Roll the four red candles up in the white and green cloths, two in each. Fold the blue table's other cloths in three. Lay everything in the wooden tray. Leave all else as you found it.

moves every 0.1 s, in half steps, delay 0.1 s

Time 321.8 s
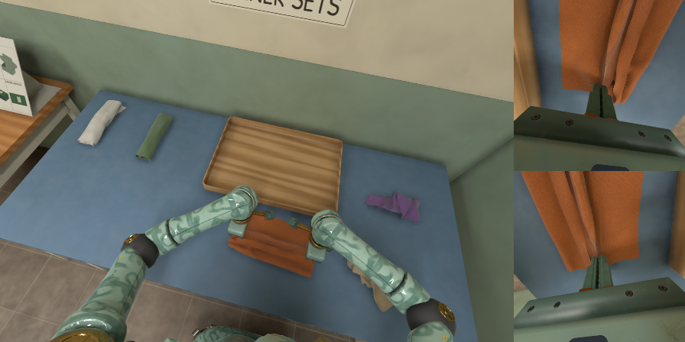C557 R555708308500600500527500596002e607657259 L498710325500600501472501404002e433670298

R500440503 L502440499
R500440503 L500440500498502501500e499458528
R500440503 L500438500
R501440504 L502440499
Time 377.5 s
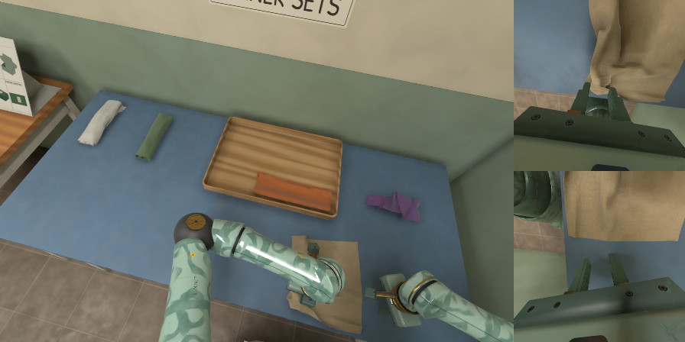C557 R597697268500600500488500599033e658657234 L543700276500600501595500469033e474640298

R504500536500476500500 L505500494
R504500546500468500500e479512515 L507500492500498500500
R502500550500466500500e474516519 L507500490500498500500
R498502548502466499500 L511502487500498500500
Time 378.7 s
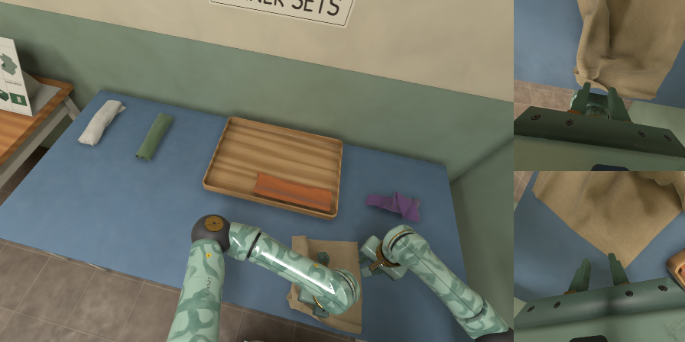C557 R594699296500600499425501566033e641664247 L551702270500600500597500475033e486642298

R472514533500466500500e460510520 L527514483500494500500
R466516532502464499500e455508520 L530516483500492500500
R462520533502464499500 L533518484500492500500
R458522531501466502500 L534522482502494499500
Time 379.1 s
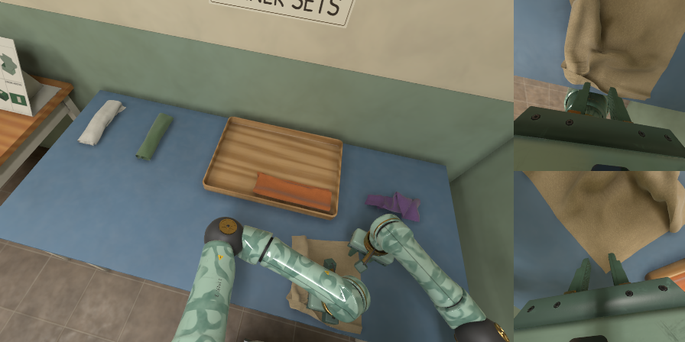C557 R589702303500600499412501547033e634665250 L557704267499600500598501480033e491643297

R454524529501466502500 L536526481502494499500
R453524527502466499500 L536524481499494498500
R459520522502472499500 L530520483499494498500
R469516515501480502500 L523514488
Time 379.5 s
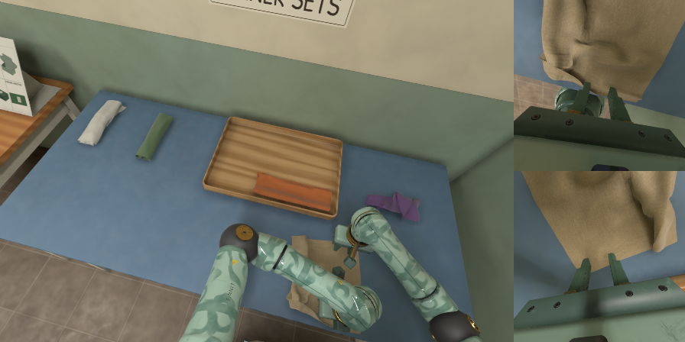C557 R579708310501600499402501520033e619668254 L565710262500600499599500485033e501648294

R485508506501490502500 L512508493
R496502501
hold
hold
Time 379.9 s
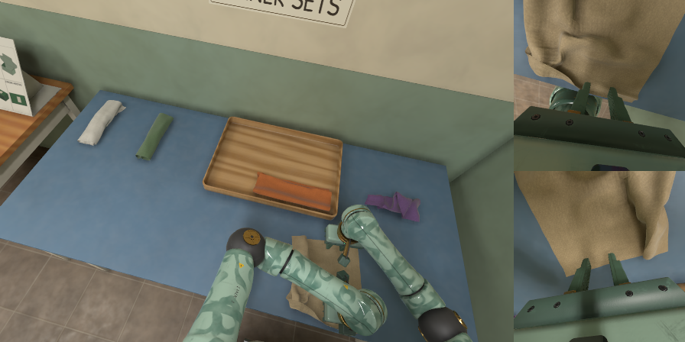C557 R576709312500600500401500513033e617668255 L567712261500600500599500486033e502649293

R501510502 L500510500500498500500
R504522502500498500500 L500522500
R502528503 L501528502500498500500e496526491
R501526502 L500526503
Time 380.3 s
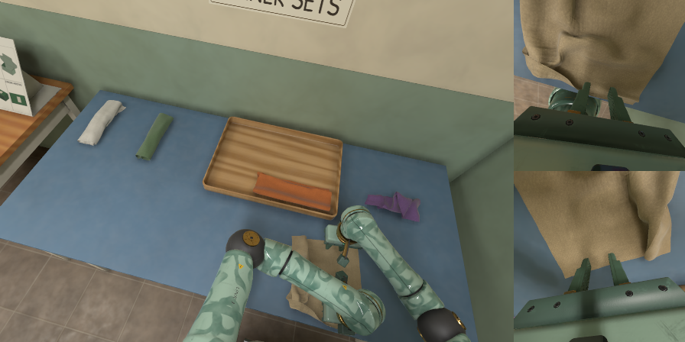C557 R576713313500600500401500512033e616670254 L567715261500600500599500487033e502652292

R500516500 L498516501
hold
hold
hold
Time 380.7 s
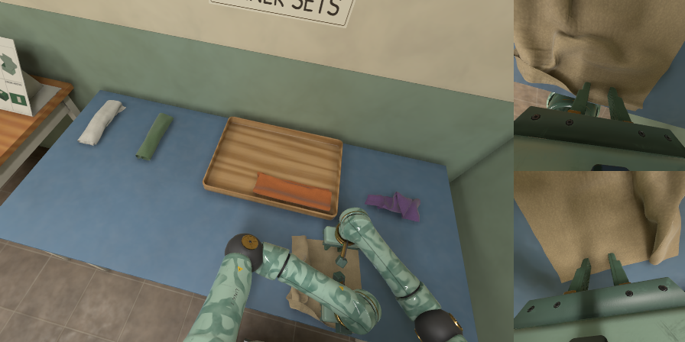C557 R576716313500600500401500512033e615670253 L567718262500600500599500488033e501654291

R502502499 L500500500
R502504499 L500504500
R500504500
R500504500 L499504498
R500506500 L499504498
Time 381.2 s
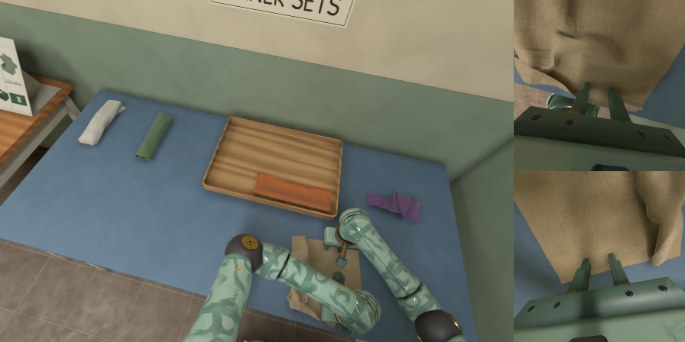C557 R576716313500600500401500513033e615671253 L567719262500600500599500488033e501654291

R500506500 L500506500
R499506498
R500506500500500500496 L500506500500498500494
L500504500
